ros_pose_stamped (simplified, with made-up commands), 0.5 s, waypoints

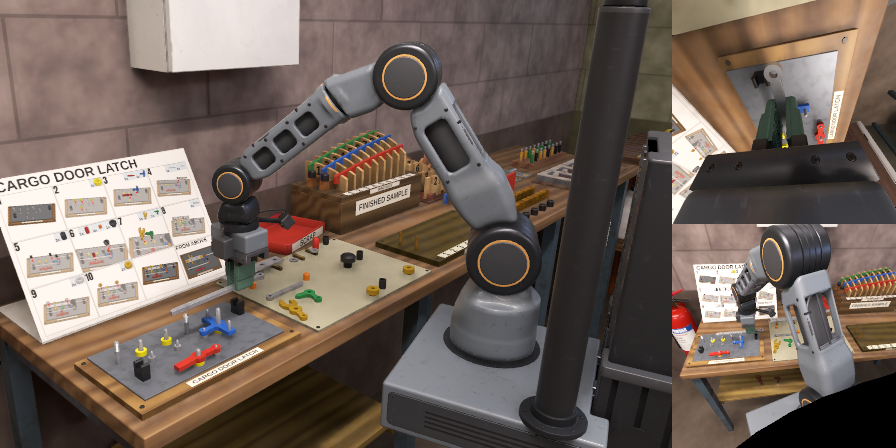R 501 90 94, 0 -1 -100, -97 25 0, 9. Base. Camera -83 941 562, 40 -86 -33, -90 -43 3
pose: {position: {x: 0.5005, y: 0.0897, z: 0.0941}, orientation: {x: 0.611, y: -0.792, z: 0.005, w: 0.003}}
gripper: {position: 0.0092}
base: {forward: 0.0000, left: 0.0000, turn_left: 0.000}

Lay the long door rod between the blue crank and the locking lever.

pose: {position: {x: 0.4984, y: 0.1876, z: 0.0765}, orientation: {x: 0.611, y: -0.792, z: 0.003, w: 0.001}}
gripper: {position: 0.0000}
